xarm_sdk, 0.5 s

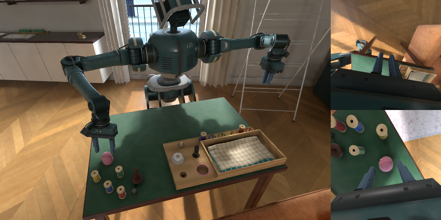R 475 -421 68, 23 -10 -97, -36 -93 1, 58. L 320 424 184, 1 1 -100, 100 1 1, 16. Base. Camera 1037 -274 666, -78 16 -61, 23 97 -3
right.set_servo_cartesian([474.7, -421.1, 68.2, 179.5, -14.4, -21.0])
right.set_gripper_position(447)
left.set_servo_cartesian([319.6, 423.9, 184.5, 179.4, -0.4, 90.4])
left.set_gripper_position(123)
base.move(0.0, 0.0, 0.0)

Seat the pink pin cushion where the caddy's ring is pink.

right.set_servo_cartesian([476.2, -420.2, 51.5, 179.5, -14.4, -21.0])
base.move(0.1, -0.1, 0.0)
